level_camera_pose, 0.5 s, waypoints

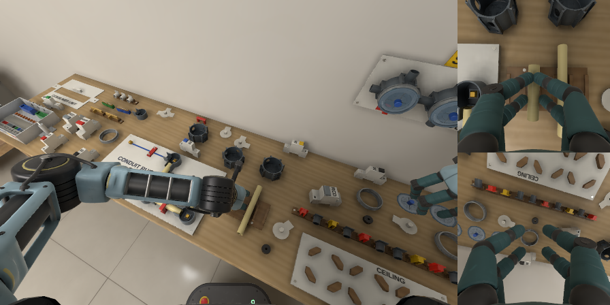R 435 403 172, 0 100 -1, -99 0 17, 23, tips 19 -19 131, 19 20 131, -19 20 131, -19 -20 131. L 19 563 270, 20 89 42, 90 0 -43, 0, tips 19 6 130, 19 -7 130, -19 -16 130, -19 15 131. Base. Head 0 52. Camera 1476, 0 79 61, 100 0 0
R609601293500600499401500517023t500500500i500500500m500500500r500500500 L505641317520589542590500457000t500500500i500500500m500500500r500500500 B500500500 E500500

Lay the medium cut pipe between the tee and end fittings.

Rt500501500r500500499 L485625320504589546599500490000t500498499i500504498m500503499r500496498
